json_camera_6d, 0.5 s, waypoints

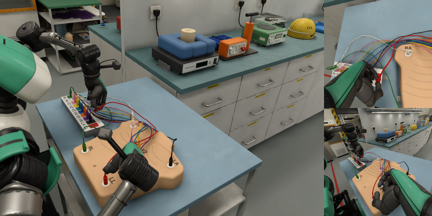R -140 152 733, -66 43 62, 42 -47 78, 6, tips 18 32 107, 18 62 108, 7 43 74, -10 41 66, -21 39 59. L -250 11 1022, -14 99 -3, -18 -6 -98, 1, tips 17 -36 106, 18 -58 108, 7 -45 63, -10 -43 56, -22 -42 51. Base. Camera 1523, 5 -84 -53
{"right": {"position": [-0.140, 0.152, 0.733], "rotation": [-0.624, -0.771, -0.128, 0.422, -0.470, 0.775], "gripper": 0.006, "thumb": [0.018, 0.032, 0.107], "index": [0.018, 0.062, 0.108], "middle": [0.007, 0.043, 0.074], "ring": [-0.010, 0.041, 0.066], "little": [-0.021, 0.039, 0.059]}, "left": {"position": [-0.250, 0.011, 1.022], "rotation": [0.973, 0.136, -0.184, -0.178, -0.059, -0.982], "gripper": 0.001, "thumb": [0.017, -0.036, 0.106], "index": [0.018, -0.058, 0.108], "middle": [0.007, -0.045, 0.063], "ring": [-0.010, -0.043, 0.056], "little": [-0.022, -0.042, 0.051]}, "base": [0.000, 0.000, 0.000]}

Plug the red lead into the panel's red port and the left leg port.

{"right": {"position": [-0.139, 0.152, 0.733], "rotation": [-0.624, -0.771, -0.128, 0.422, -0.470, 0.776], "gripper": 0.006, "thumb": [0.017, 0.032, 0.107], "index": [0.018, 0.062, 0.108], "middle": [0.007, 0.044, 0.074], "ring": [-0.010, 0.041, 0.065], "little": [-0.021, 0.039, 0.059]}, "left": {"position": [-0.248, 0.005, 1.023], "rotation": [0.882, 0.044, -0.470, -0.464, -0.097, -0.880], "gripper": 0.000, "thumb": [0.017, -0.040, 0.104], "index": [0.020, -0.052, 0.104], "middle": [0.007, -0.045, 0.063], "ring": [-0.010, -0.043, 0.056], "little": [-0.021, -0.041, 0.052]}, "base": [0.000, 0.000, 0.000]}
